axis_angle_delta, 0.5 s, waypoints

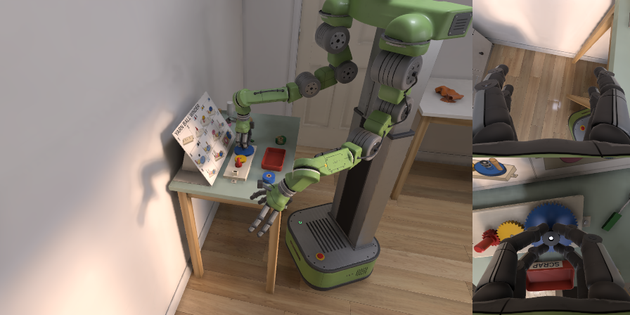R 470 -227 63, 0 0 -100, -58 -81 0, 5, tips 19 -11 146, 18 10 146, -18 11 146, -18 -12 146. L 578 288 124, 56 -21 -80, -34 -94 0, 126, tips 18 74 147, 18 -74 147, -18 -74 147, -18 74 147. Base. Camera 811 953 902, -20 -78 -60, -96 27 -3

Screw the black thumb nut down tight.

right position: 0.0 0.0 0.4; rotation: 0.01 0.00 1.00 61.5; gripper: 1.8; thumb: 0.0 -0.6 0.1; index: 0.0 0.7 0.1; middle: 0.0 0.8 0.0; ring: 0.0 -0.7 0.0
left position: 0.0 0.0 0.0; rotation: -1.00 -0.08 0.00 0.1; thumb: 0.0 0.0 0.0; index: 0.0 0.0 0.0; middle: 0.0 0.0 0.0; ring: 0.0 0.0 0.0
base: 0.0 0.0 0.0
